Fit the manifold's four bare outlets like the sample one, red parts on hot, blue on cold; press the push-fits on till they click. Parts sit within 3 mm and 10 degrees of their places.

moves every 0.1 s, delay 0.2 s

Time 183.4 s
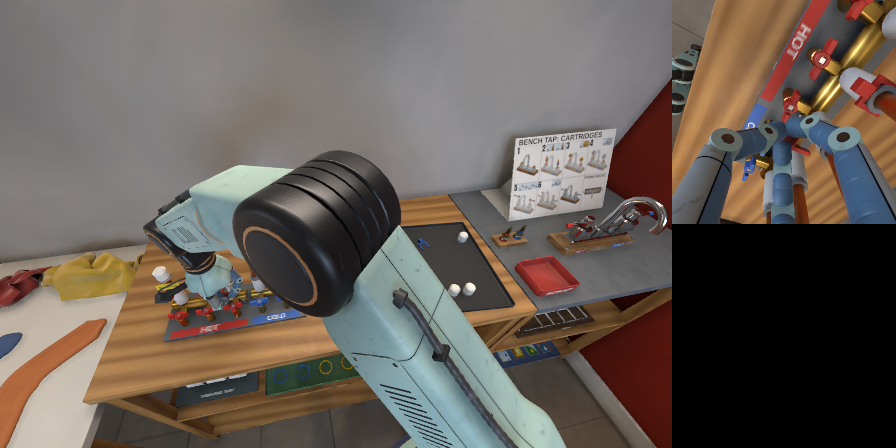C545 R432647329499600506481494598004t500495645i509505646m487506646e497542285 E489545

Rt500506497m517495491
R499500502
R498500504
R498499505
R498499506
R499500505
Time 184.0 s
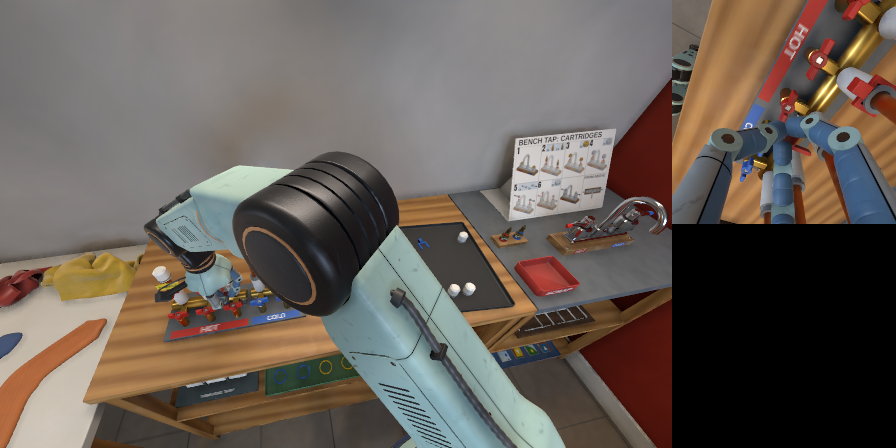C545 R431647330499600506481494598004t500495645i509505646m487506646e496543285 E489545

R499502503
R500503502
R500503501
R500501501
R499500503
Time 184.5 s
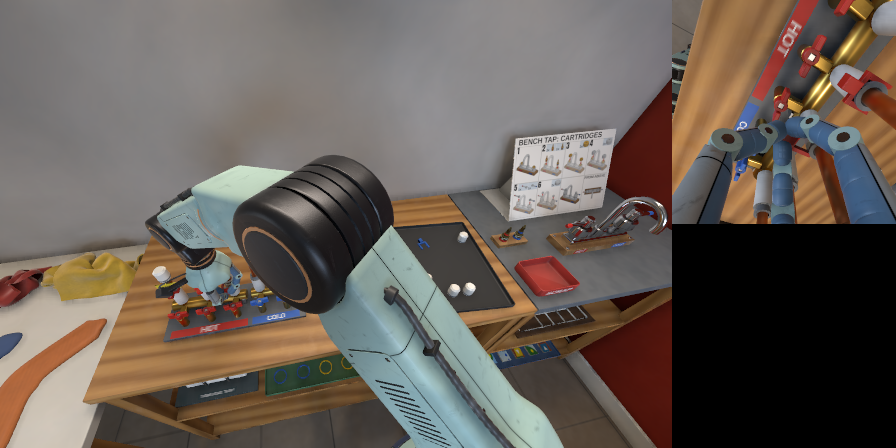C545 R431647332499600506481494598004t500495645i509505646m487506646e496544286 E489545

R499500505
R499500505
R499499506
R499499506
R499500505
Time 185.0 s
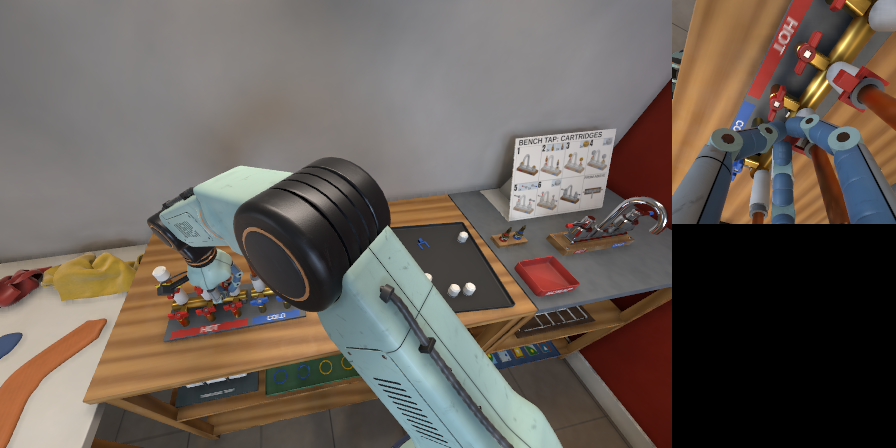C545 R430647334499600506481494598004t500495645i509505646m487506646e495546287 E489545

R499500505
hold
R500499500
R500499499
R500500499
